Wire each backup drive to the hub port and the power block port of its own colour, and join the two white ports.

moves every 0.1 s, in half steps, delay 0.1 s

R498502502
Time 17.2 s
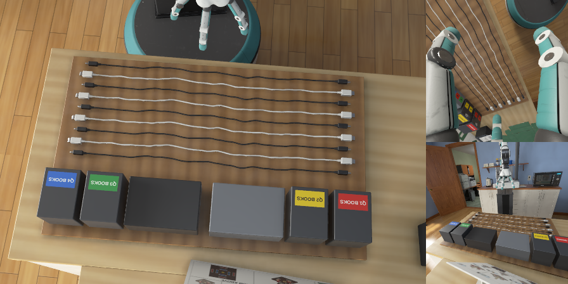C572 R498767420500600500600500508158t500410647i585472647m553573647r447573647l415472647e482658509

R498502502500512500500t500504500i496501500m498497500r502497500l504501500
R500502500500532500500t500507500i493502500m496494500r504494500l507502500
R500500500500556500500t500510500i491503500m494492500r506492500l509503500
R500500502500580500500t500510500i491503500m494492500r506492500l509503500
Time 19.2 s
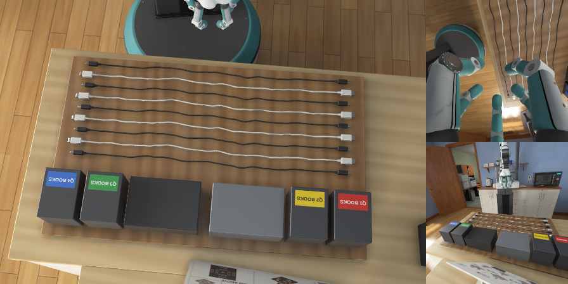C572 R498767420500600500403500475053t500458647i530491647m518525647r482525647l470491647e482659509

R498502502498540500500t500511500l503501500
R498502502500516500500t500503500i498500500m499499500r501498500l502500500
R500502500t500511495i483506492m489486492r511485492l517505492
Rt500502500i499501500m499500500r500499500l501500500
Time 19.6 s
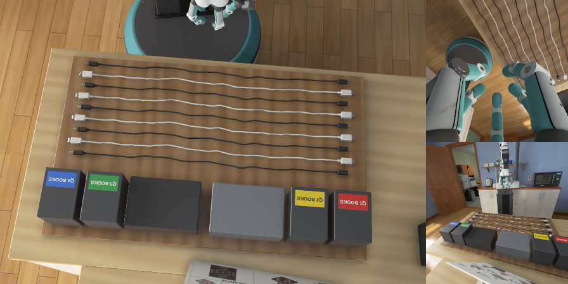C572 R498767420500600500400500500041t500468646i526491647m516522647r484522647l474492646e482659509

Rt500503501
Rt500497502i504498502m503504502r497504502l496499502 B503503498
Rt500509496i487504493m492489493r508489493l513504493 B510512492
R500502500t500501500i502499500m501501500r499502500l498499500 B520523485
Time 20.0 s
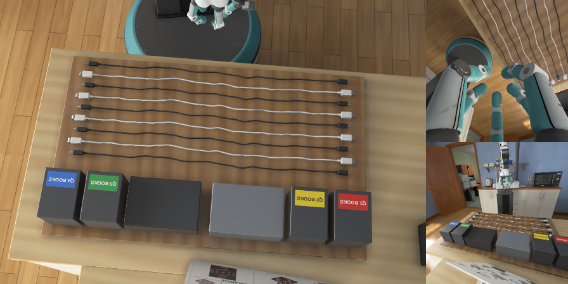C572 R498767420500600500400500500035t500472646i523493646m514520646r485520646l477493646e482659509

Rm503504502l495498502 B530533479
B537540474
B540543471
B539543471
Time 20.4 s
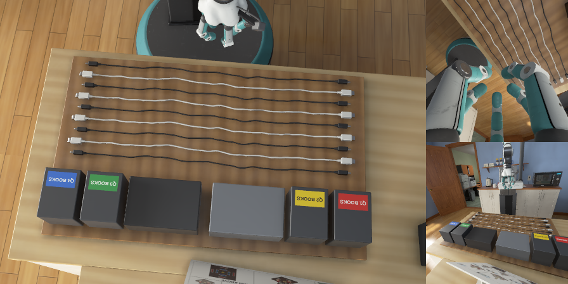C572 R505767406500600500400500506036t500473646i524492646m515521646r485521646l476492646e493659498

Ri501500501 B536539474
B530533478
B522524484
B512513491
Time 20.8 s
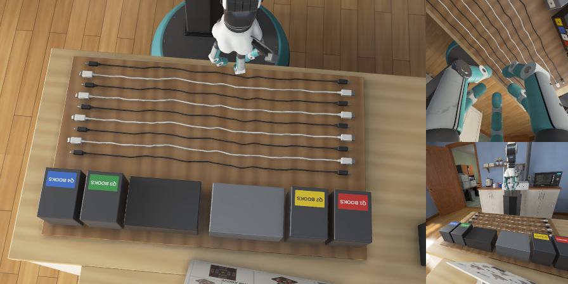C572 R512767391500600500401499514038t500473646i526492647m515522646r484522646l475492646e507659483

hold
hold
hold
hold
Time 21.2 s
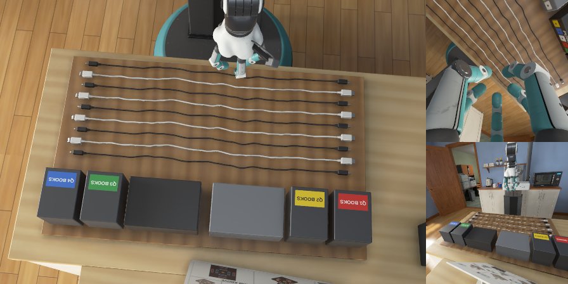C572 R512767389500600500401500515038t500473646i526492647m515522646r484522646l475492646e510658480

hold
hold
hold
E496492
E484473
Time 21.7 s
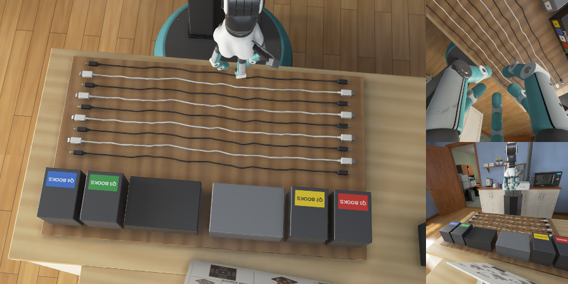C572 R512767389500600500401500515038t500473646i526492647m515522646r484522646l475492646e510659479

E472451
E468444
E476457
hold
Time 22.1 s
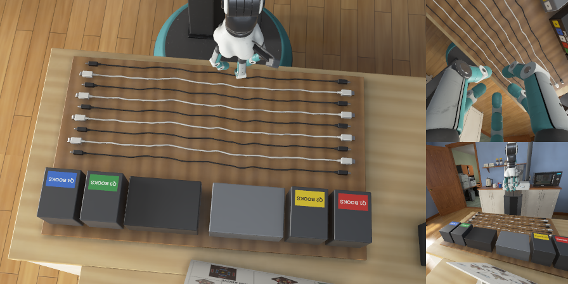C572 R512767389500600500401500515038t500473646i526492647m515522646r484522646l475492646e510659479

hold
hold
hold
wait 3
R498494502e500492502
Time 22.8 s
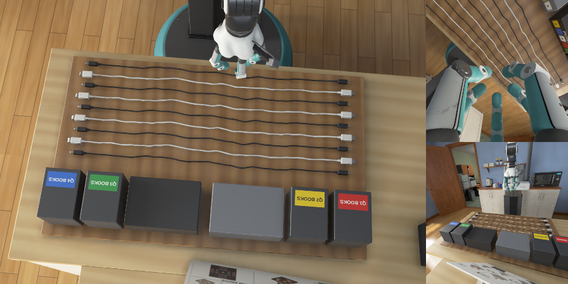C572 R512767389500600500401500515038t500473646i526492647m515522646r484522646l475492646e510659479

R498478502e500478502
R498462500e500464502
R500452500e501458504
R500452500e501456504
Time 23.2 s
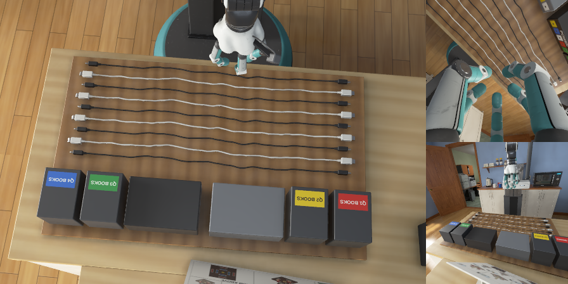C572 R512761389500600500401500515038t500473646i526492647m515522646r484522646l475492646e510654480

R500456502e500456502
R498458502e500456502
R498460500e500458500
R498464500e500458500
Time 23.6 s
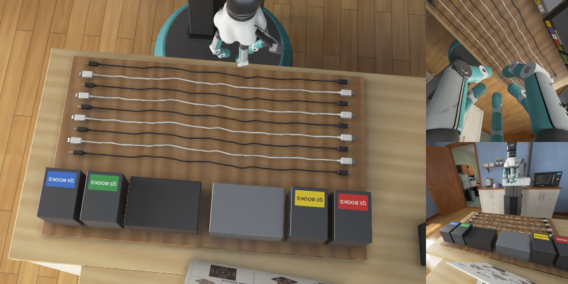C572 R512751389500600500401500515038t500473646i526492647m515522646r484522646l475492646e510645480

R498472500e501460496
Re501474496
hold
R500502502
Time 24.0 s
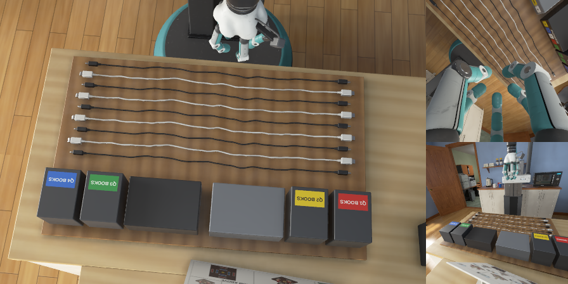C572 R512746389500600500401500515038t500473646i526492647m515522646r484522646l475492646e510637479

hold
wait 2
R496502501
R493504495497500503500
R487510486495498505500
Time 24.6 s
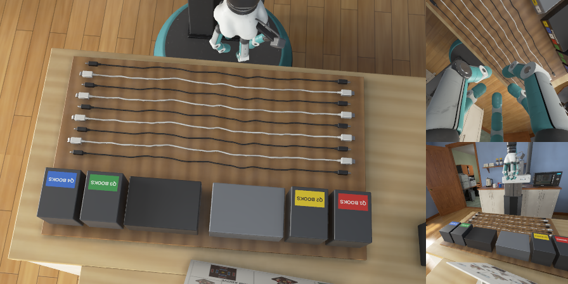C572 R512746389500600500401500515038t500473646i526492647m515522646r484522646l475492646e510637479

R481514478491498508500
R474516467488496511500
R471518459484494514500
R467520452481494514500
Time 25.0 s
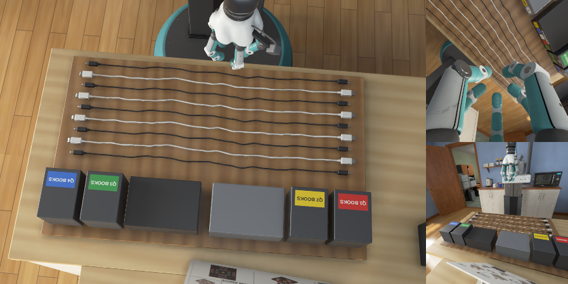C572 R509748385495600496401496514038t500473646i526492647m515522646r484522646l475492646e510638477

R466522444479492515500
R466522438477488515500
R469524431473484516500
R474522426471482516500
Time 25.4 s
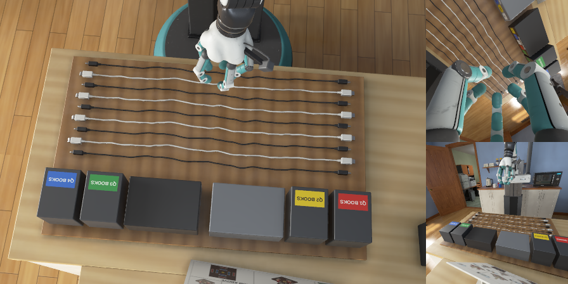C572 R502752373486597482401487509038t500473646i526492647m515522646r484522646l475492646e509640471

R483522422470478515500
R493522420470474513500
R504524421470470511500
R517524425469466507500
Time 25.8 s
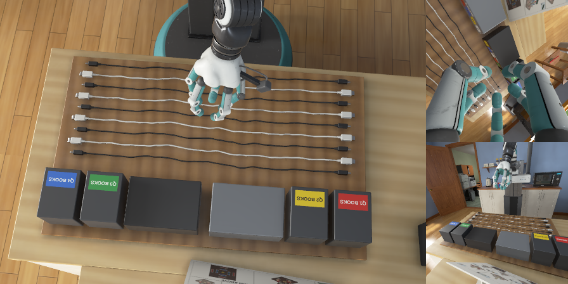C572 R497757354480588457403476497038t500473646i526492647m515522647r484522646l475492646e509644464

R533526425470462502500
R554524427473458498500
R573526431476454493500
R590526442478454490500
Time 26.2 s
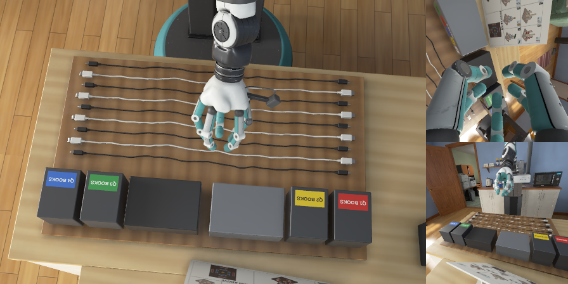C572 R504762337492577436407471476038t500473646i526492647m515522647r484522646l475492646e509649455

R599530458485452487500
R606536477491450486500
R609544495496448482500
R610548509500450482500
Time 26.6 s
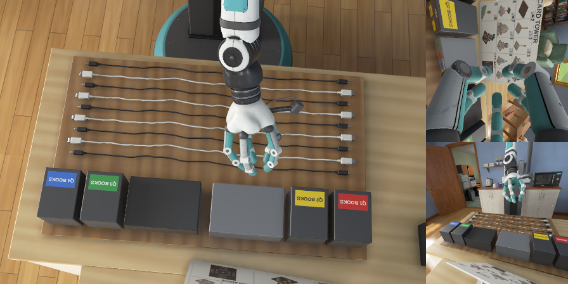C572 R525768327521568430418474449038t500473646i526492647m515522647r484522646l475492646e510656445

R609550520506454480500
R606552528512458481500
R601552534519462482500
R590552540521466485500
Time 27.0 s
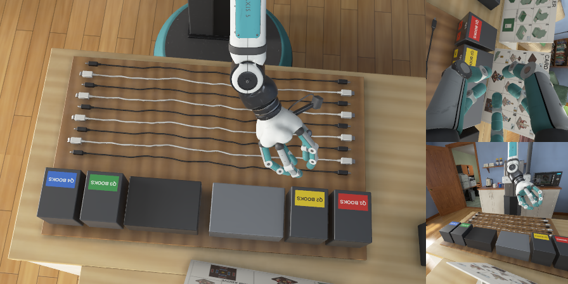C572 R550779330552566445437486424038t500473646i526492647m515522647r484522646l475492646e513665436

R578550547524468487500
R566548549523472491500
R551544548521476493500
R541540547520478496500
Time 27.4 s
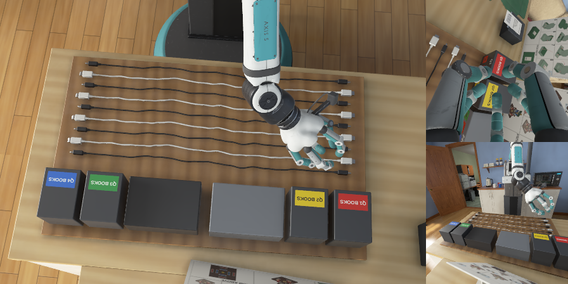C572 R567789340568568470456505411038t500473646i526492647m515522647r484522646l475492646e517675429

R529534541518482498500
R522528534516486499500
R516520527512490499500
R510514518508492500500
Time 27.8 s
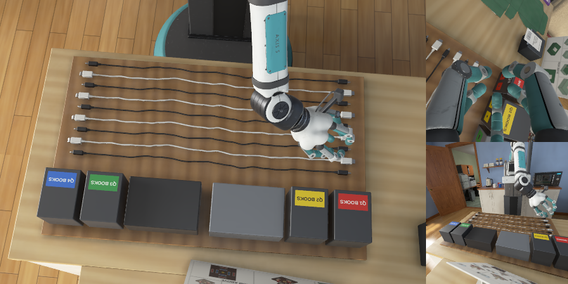C572 R575797349572569489468519407038t500473646i526492647m515522647r484522646l475492646e520681426

R504508511
hold
R498500502500500500500
hold
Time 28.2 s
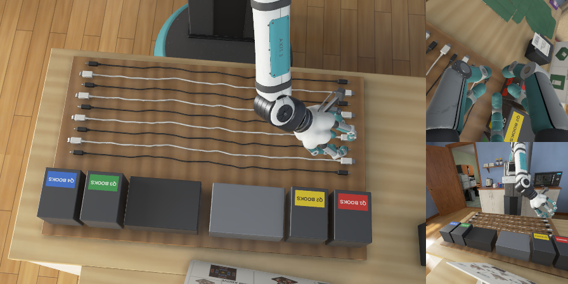C572 R577799352572569494471522407038t500473646i526492647m515522647r484522646l475492646e521683425

hold
hold
hold
R497500505
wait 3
R496518499
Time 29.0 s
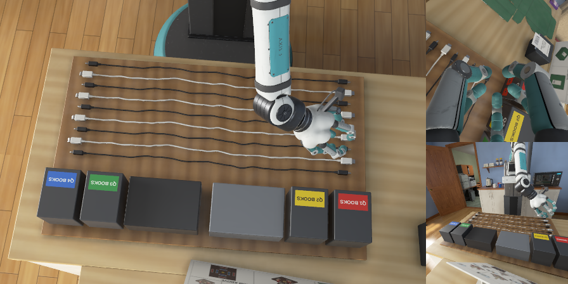C572 R576799352572570494471522407038t500473646i526492647m515522647r484522646l475492646e521683425

R491538494
R487560488
R485574487
R485584487
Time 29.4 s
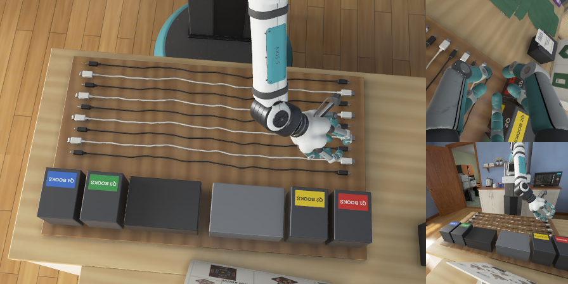C572 R575806350572570495471522407038t500473646i526492647m515522647r484522646l475492646e520689423

R483586485
R484578485
R487564488
R490550492
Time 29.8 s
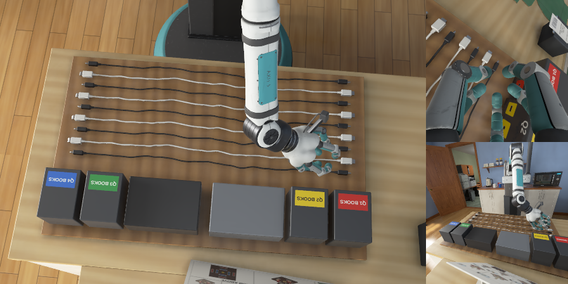C572 R572824347572569495472523407038t500473646i526492647m515522647r484522646l475492646e519705417

R491538496
R495520497
R498506500500500500500
hold
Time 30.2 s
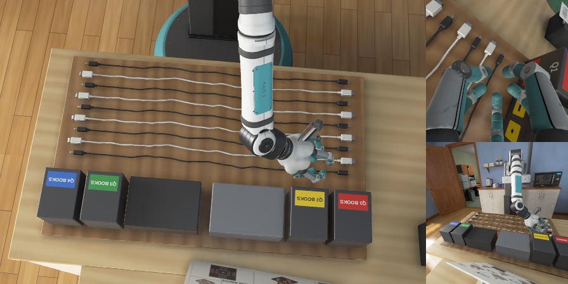C572 R570832345572569495471522407038t500473646i526492647m515522647r484522646l475492646e518713416

hold
R514504499
R532508497
R551514497
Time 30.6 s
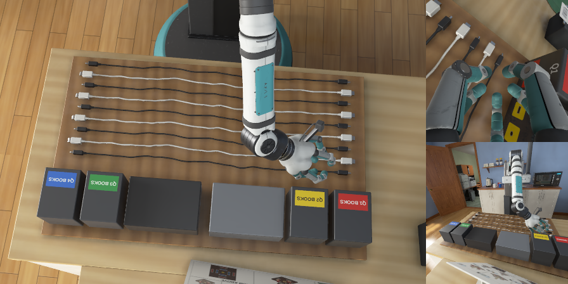C572 R572832345572569495472522407038t500473646i526492647m515522647r484522646l475492646e519714416

R559516498498500500500
R559520498
R551524497
R535532499
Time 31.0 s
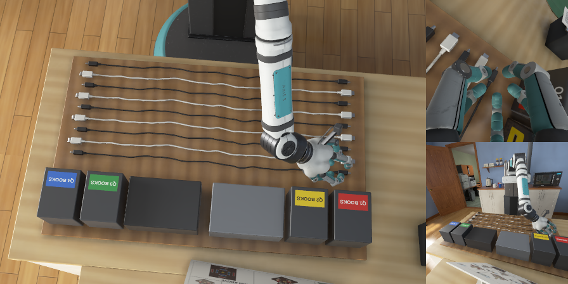C572 R584836344571570495472522407038t500473646i526492647m515522647r484522646l475492646e525719417

R520534500
R510530500
R504520501
R500510502
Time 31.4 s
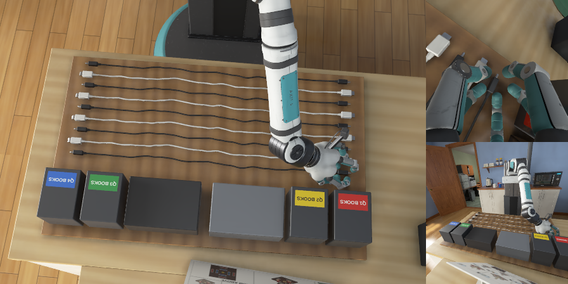C572 R589842343572570495472522407037t500473646i526492647m515522647r485521646l476491646e528727417

Rr499501501
Rl497501501
Rr498502502
Rt500501500i498501499m499499500r499501501l499502501
R499506504t500505500i494502500m497496500r501498501l503502501
R497508505t500508500i491503500m495493500r503495501l506503501
R497510505t500510500i490503500m494491500r504492501l508504501
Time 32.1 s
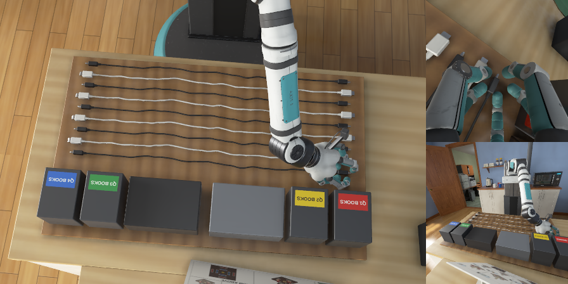C572 R589843343571570494472521407034t500475646i524492647m515521647r487520646l478492646e528728417

R499510504t500510501i494502500m497495500r504492501l503502501
Rt500505500i494502499m497495499r497501500l498501500
R501508504t500500499i497501499m499498499r499497499l501503499
Rt500503496i492502495m495493495r502492495l508506495
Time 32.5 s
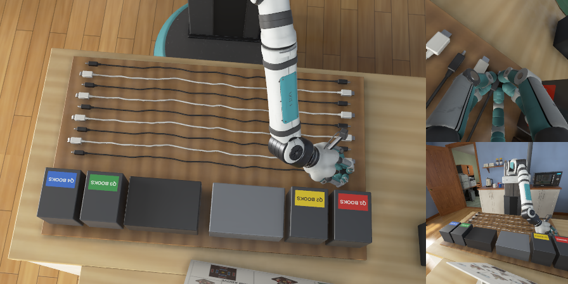C572 R589844343571570494471521407016t500486647i515495647m510513647r493515647l485492646e528729417

Rt500508494i486504491m491488491r507485492l514508492
R498504502t500512493i483506488m489485488r509481488l518510488
Rt500508496i489504493m493491493r506485491l513509491
Rt500501500i499501500m499499500r499493498l504506498
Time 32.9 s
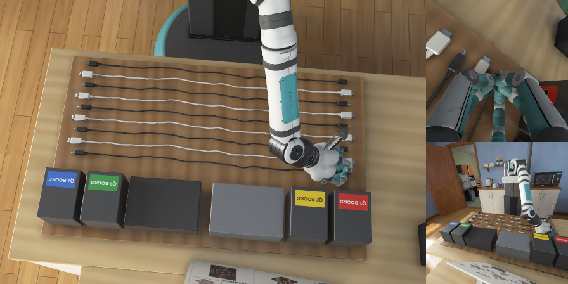C572 R589845344571570494472522407008t500488644i508497643m506508643r496514645l489492644e528730418

Rt500499500i500501500r499494498l503505498
Rt500505497i492503495m495493495r504487493l510508493
Rt500511494i486505490m491488490r507482488l516510488
Rt500510494
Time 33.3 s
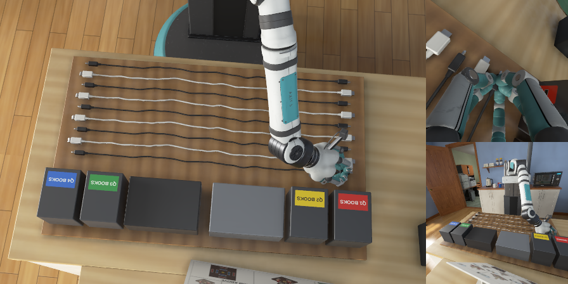C572 R589845344571570494472522407010t500487644i509496644m506508644r495515645l488492645e528730417

Rm492489491
Rt500508495i488505492m493490492r507484490l515509490
R498498502t500502498i496502496m497496496r503490494l508506494
Rt500491502i509498502m505507502r495501500l494502500
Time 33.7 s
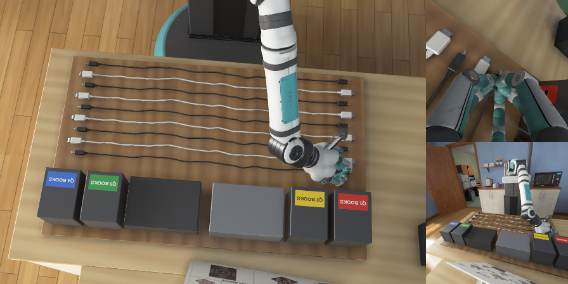C572 R589845344572570494472522407007t500489644i508497643m505507643r496514645l489492644e528730417

R500496500t500485503i518495504m509514504r489508502l486499502
R500496500t500486503i517496504r489509502l485499503
R498498502m506509503r488508502l485500503
R497500505m503504501r490507502l487500502
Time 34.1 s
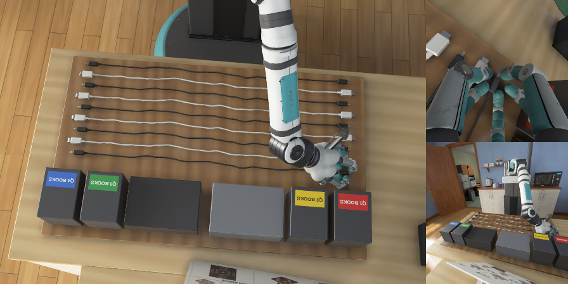C572 R589843343572570494472521407032t500474647i523493646m513519646r489519645l480491645e528729417

R497502505i501499500m502502500l489501502
R497500503r492505502l490500502
R497488503l491500502
R493474504l492500502
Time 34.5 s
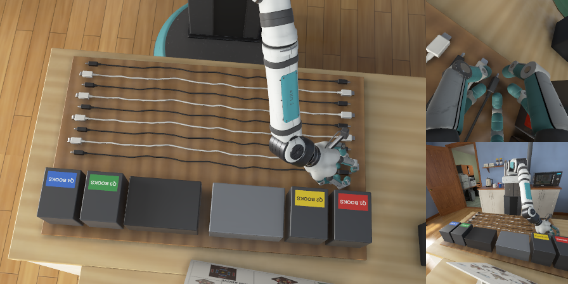C572 R589842343572570494472522407039t500473647i526491647m515522646r483523646l473492646e528727417

R482468504r498501501l497500501
R470472502r503498500l504500500
R460478503r505497499l506500499
R458484503r504497499
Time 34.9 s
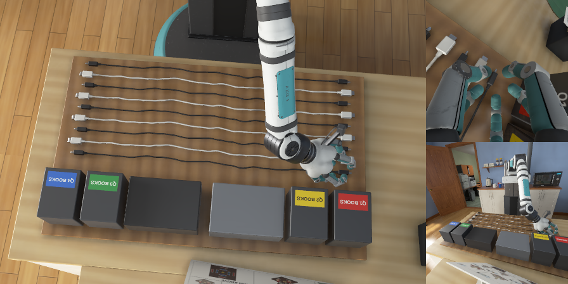C572 R584836344572570494471521407041t500472647i526491647m516522646r481524647l470492647e526720417

R462490504
R474494503r501499500l502500500
R486498503
hold
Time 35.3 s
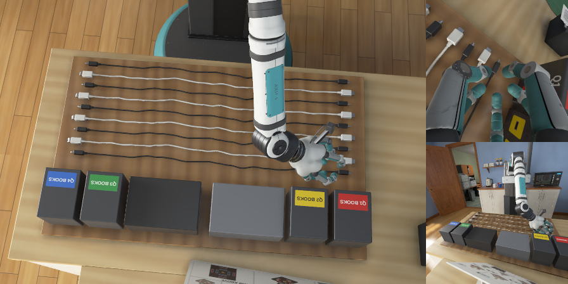C572 R578834344572570494471522407039t500472647i526491647m516522646r484522647l474492647e522717416

hold
R502500502
R516502501
R533506501500498500500
R543512501
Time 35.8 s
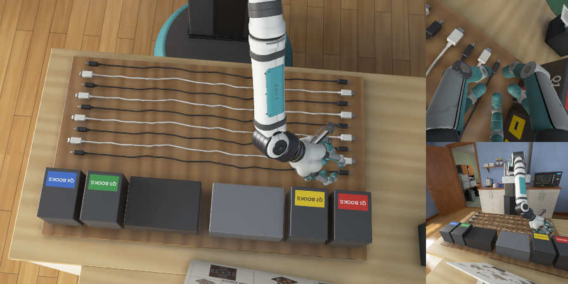C572 R579834344572570494472522407039t500472647i526491647m516522646r484522647l474492647e523717416

R543518499
R533526499
R521534502
R511530502500500498500
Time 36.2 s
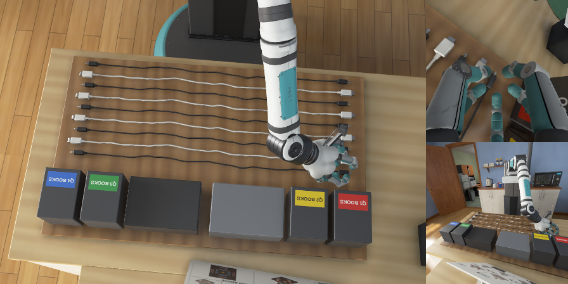C572 R588838344571570495472522406039t500472647i526491647m516522646r484522647l474492647e527723417

R504522501
R500512500
R498504500500500500500
R498504502
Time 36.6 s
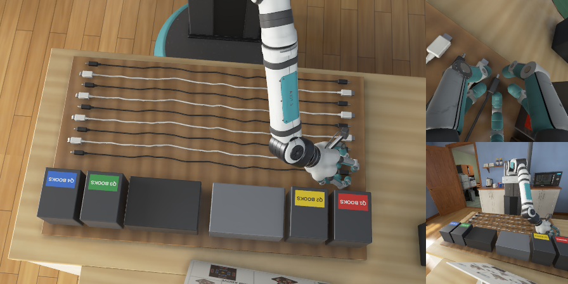C572 R589842344572569495473522406038t500472647i526491647m516522646r485521646l476491646e528728417

Rl498501501
Rt500502500i499501500m499499500r500500501l500501501
R498504502t500506500i495502500m497496500r502497501l503502501
R498506502t500509500i492503500m495493500r504494501l507503500
R499508504t500511500i490503500m494491500r505492500l509504500
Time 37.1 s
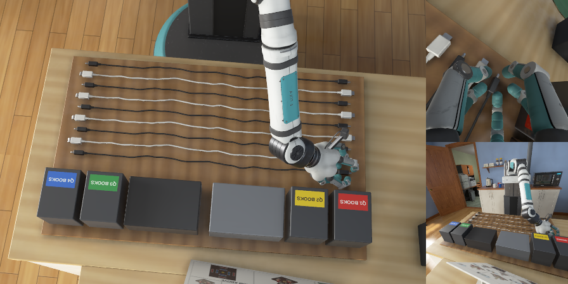C572 R589843344572569495473522406034t500475647i525492647m515521647r486520646l477491647e528729417

R501508504t500506500r502495500l505503500
R500506502t500506500i494502500r498500500l498501500
Rt500502499i498501499m499498499r500496499l502503499
R498504502t500506496i492502495m495494495r503491495l508506495
